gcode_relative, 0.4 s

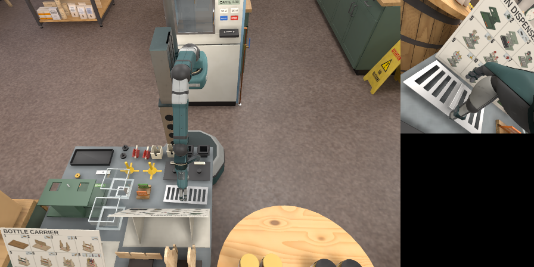R 46 -675 823, 0 0 -100, -5 -100 0, 88, tips 15 -5 125, 24 99 125, 6 98 125. Base. Camera 211 -1336 2067, -6 64 -76, 100 4 -5

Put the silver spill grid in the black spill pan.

G91 G1 X0.0 Y0.0 Z-4.6 A0.0 B0.0 C-0.2 S87.9
